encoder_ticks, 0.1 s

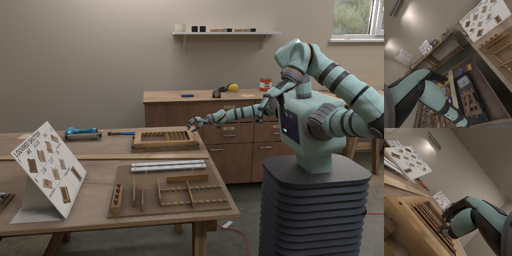R joints -19 69 19 92 -26 15 85, 465 -583 890, 67 0 -74, 74 8 67, 16, tips 13 25 105, 20 54 106, 6 53 106. L joints 150 117 -90 127 146 -131 104, 343 373 1200, 0 0 -100, -94 -34 1, 81, tips 13 10 103, 18 -89 104, 3 -90 105. Torso joints 199. Base. Camera 709 1282 1441, -13 -95 -28, -99 13 0
1827,2827,2261,3094,1757,2221,3012,16,13,25,105,20,54,106,6,53,106,3759,3377,1023,3494,3705,559,3236,81,13,10,103,18,-89,104,3,-90,105,199,0,0,2048

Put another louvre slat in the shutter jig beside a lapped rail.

1818,2837,2270,3099,1762,2218,3019,17,13,24,105,20,54,106,6,54,106,3759,3378,1023,3494,3706,559,3236,81,13,10,103,18,-89,104,3,-90,105,199,0,0,2048
